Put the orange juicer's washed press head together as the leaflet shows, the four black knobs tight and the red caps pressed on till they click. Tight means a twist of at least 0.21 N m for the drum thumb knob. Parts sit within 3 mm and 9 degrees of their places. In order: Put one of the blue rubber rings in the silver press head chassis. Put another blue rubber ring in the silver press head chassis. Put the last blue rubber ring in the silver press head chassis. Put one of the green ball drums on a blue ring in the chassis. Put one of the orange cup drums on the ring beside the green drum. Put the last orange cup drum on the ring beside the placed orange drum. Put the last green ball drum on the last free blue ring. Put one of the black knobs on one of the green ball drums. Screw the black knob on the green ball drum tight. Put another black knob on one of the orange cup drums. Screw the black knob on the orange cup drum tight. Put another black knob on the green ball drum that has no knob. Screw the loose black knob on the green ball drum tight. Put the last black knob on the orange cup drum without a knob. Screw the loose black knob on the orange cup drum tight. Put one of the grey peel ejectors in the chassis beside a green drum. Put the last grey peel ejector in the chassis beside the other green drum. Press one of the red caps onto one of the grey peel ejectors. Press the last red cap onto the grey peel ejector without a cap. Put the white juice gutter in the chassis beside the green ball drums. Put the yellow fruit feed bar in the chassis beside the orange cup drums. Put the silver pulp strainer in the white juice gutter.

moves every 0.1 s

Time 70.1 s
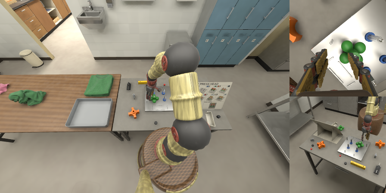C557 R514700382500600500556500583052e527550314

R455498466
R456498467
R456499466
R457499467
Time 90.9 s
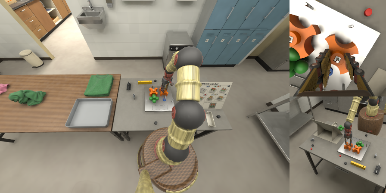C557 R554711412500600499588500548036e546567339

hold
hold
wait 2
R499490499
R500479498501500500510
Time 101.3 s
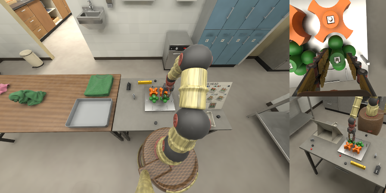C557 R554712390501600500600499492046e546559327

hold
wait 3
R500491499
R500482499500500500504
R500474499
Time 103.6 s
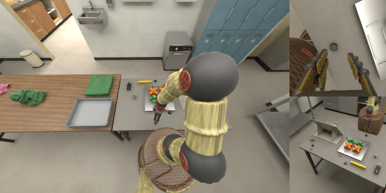C557 R528706332501600500535499594050e534542291

R497539490500476501500
R499531496500482501500
R501521498500488501500
R501509499500494500500
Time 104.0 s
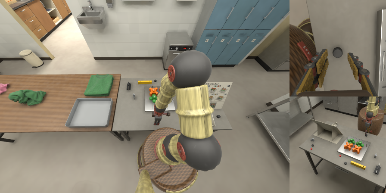C557 R526720328500600500505500600050e531550304

hold
hold
hold
hold
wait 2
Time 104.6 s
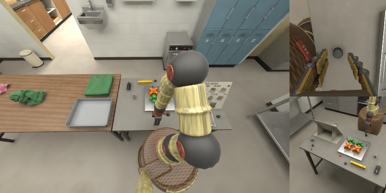C557 R526721328500600500502500600050e531550305

R502500500
hold
R502499500
hold
hold
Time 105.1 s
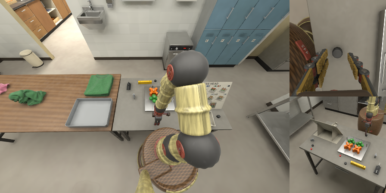C557 R527722328500600500502500600050e531551305

hold
R501505499500498501500
R502511499500497501500
R502516499500498500500
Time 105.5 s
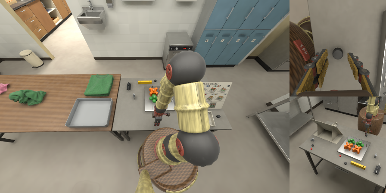C557 R527725328500600499499501600050e531553308

R501516500501499500471
R501515499
R501510499
R501505498
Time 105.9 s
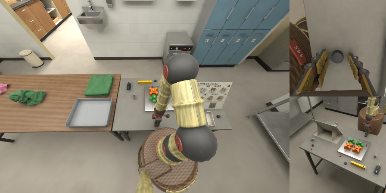C557 R527731328500600500499500600050e530558313

hold
hold
hold
hold
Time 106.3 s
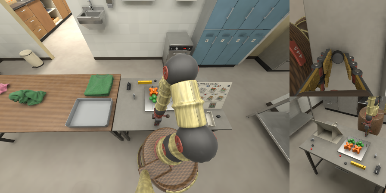C557 R527731328500600500499500600030e530558313

hold
hold
R501491499
R501482500500498500500
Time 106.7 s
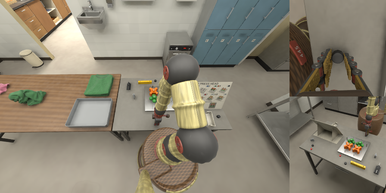C557 R527729327500600500498500600029e530558312

R501469500500492500500
R500460500500487500500
R500451502500483500500
R500448506499480500500
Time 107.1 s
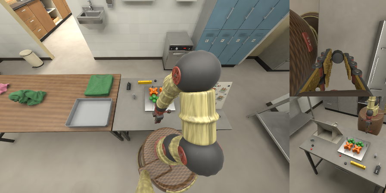C557 R527715328500600501483499599029e533546298

R500451517499479500500
R500459529499480500500
R499472542499480500500
R499484550500480500500
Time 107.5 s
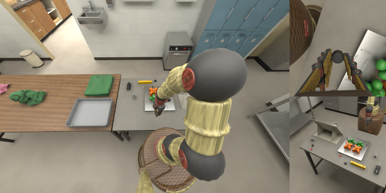C557 R527698342500600499453500588029e535539288

R499493554500480500500
R499496555501480500500
R500498554501479500500
R500498553501479500500
